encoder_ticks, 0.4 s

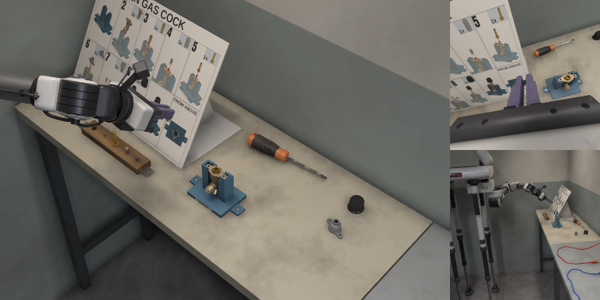R joints -76 100 77 137 -58 -66 112, 735 19 185, 80 -6 -60, -7 -100 -1, 7. Torso joints 551. Base. Camera 106 -751 1025, 52 50 -69, 69 -72 -1
1185,3182,2926,3607,1392,1295,3320,7,551,0,0,2048

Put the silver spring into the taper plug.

1403,3183,3015,3575,1504,1200,3165,6,551,0,0,2048
